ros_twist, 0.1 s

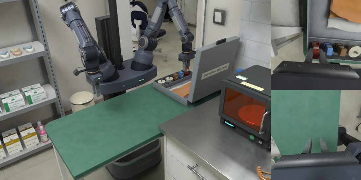R 378 -354 160, 0 0 -100, -100 -1 0, 27. L 302 356 67, 0 0 -100, 3 -100 0, 19. Base. Camera 1493 -766 804, -76 44 -48, 53 84 -6

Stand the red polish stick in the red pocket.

right_twist: {linear: {x: 0.000, y: 0.000, z: 0.000}, angular: {x: 0.00, y: 0.00, z: 0.00}}
right_gripper: {position: 0.027}
left_twist: {linear: {x: 0.000, y: 0.000, z: -0.023}, angular: {x: 0.00, y: 0.00, z: 0.00}}
left_gripper: {position: 0.000}
cmd_vel: {linear: {x: 0.000, y: 0.000}, angular: {z: 0.00}}
